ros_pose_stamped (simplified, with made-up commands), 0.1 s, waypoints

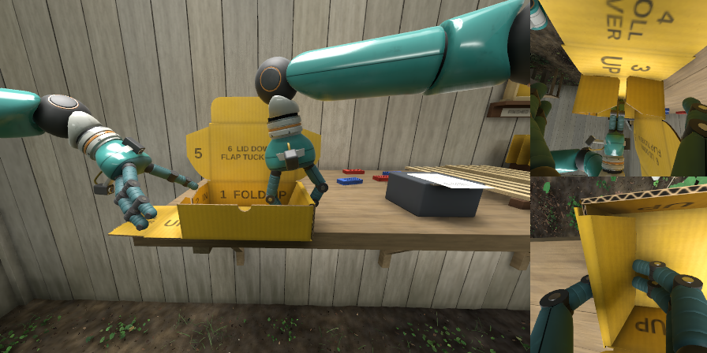R 520 -45 24, 3 -21 -98, -2 98 -21, 26, tips 0 -19 144, 12 24 145, -12 24 145. L 505 193 48, 3 -77 -64, 100 5 -2, 126, tips 0 86 139, 12 -88 137, -12 -88 138. Base. Head 3 14. Camera 193 5 172, 97 5 -24, 5 -100 0
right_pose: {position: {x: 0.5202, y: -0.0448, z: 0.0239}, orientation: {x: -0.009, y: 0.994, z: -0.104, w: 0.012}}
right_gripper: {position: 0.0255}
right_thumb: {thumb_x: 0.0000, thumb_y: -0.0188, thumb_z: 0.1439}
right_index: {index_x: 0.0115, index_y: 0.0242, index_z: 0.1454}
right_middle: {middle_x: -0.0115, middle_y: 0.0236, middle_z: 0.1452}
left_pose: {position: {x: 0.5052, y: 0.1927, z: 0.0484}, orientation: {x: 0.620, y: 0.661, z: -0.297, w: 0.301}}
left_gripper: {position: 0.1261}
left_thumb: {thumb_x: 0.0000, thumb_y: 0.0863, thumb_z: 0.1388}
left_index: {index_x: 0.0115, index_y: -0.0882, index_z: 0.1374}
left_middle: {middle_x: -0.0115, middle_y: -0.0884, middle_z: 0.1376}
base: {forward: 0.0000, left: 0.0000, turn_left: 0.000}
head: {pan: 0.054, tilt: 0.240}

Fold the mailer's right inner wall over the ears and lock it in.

right_pose: {position: {x: 0.5203, y: -0.0468, z: 0.0179}, orientation: {x: -0.009, y: 0.994, z: -0.104, w: 0.011}}
right_gripper: {position: 0.0094}
right_thumb: {thumb_x: 0.0000, thumb_y: -0.0091, thumb_z: 0.1410}
right_index: {index_x: 0.0115, index_y: 0.0185, index_z: 0.1445}
right_middle: {middle_x: -0.0115, middle_y: 0.0180, middle_z: 0.1447}
left_pose: {position: {x: 0.4347, y: 0.1989, z: 0.0984}, orientation: {x: 0.484, y: 0.770, z: -0.328, w: 0.257}}
left_gripper: {position: 0.1222}
left_thumb: {thumb_x: 0.0000, thumb_y: 0.0694, thumb_z: 0.1458}
left_index: {index_x: 0.0115, index_y: -0.0690, index_z: 0.1466}
left_middle: {middle_x: -0.0115, middle_y: -0.0686, middle_z: 0.1468}
base: {forward: 0.0001, left: -0.0001, turn_left: 0.000}
head: {pan: 0.061, tilt: 0.240}
